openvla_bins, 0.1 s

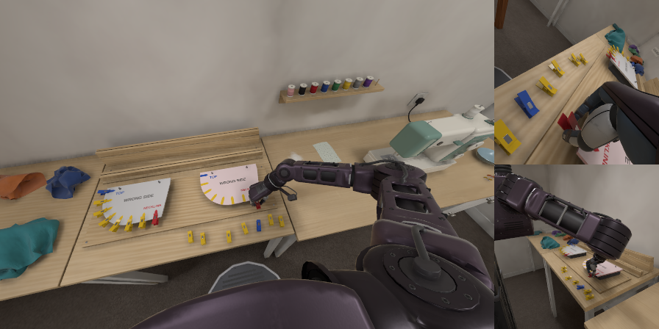R 41 154 650, 0 60 80, -96 21 -16, 5, tips 13 26 104, 13 52 105, 5 37 56, -8 35 50, -18 34 45. Base. Head -12 53. Camera 672, 0 -60 -80

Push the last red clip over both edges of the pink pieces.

127 126 129 128 128 128 0 128 128 128 128 128 128 128 128 128 128 128 128 128 128 128 128 128 128 128 128
